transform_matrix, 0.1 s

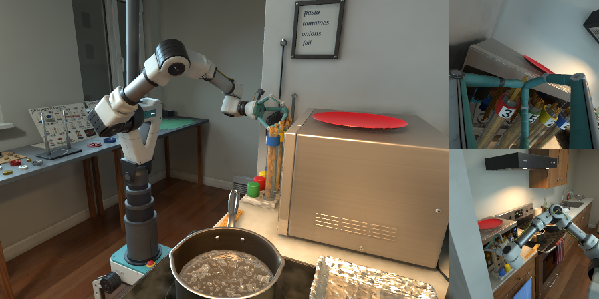R 727 56 1214, 97 -22 3, -22 -97 2, 3, tips 0 -9 163, 3 5 168, -6 6 167. Base. Camera 949 -994 1384, -41 86 -29, 90 44 2
matrix: -0.023 -0.225 0.974 0.727 0.022 -0.974 -0.224 0.056 0.999 0.016 0.027 1.214; gripper: 0.003; thumb: 0.000 -0.009 0.163; index: 0.003 0.005 0.168; middle: -0.006 0.006 0.167
base: 0.000 0.000 0.000

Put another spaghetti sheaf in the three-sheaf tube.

matrix: -0.023 -0.225 0.974 0.722 0.022 -0.974 -0.224 0.058 0.999 0.016 0.027 1.217; gripper: 0.037; thumb: 0.000 -0.035 0.195; index: 0.026 0.015 0.194; middle: -0.024 0.014 0.192
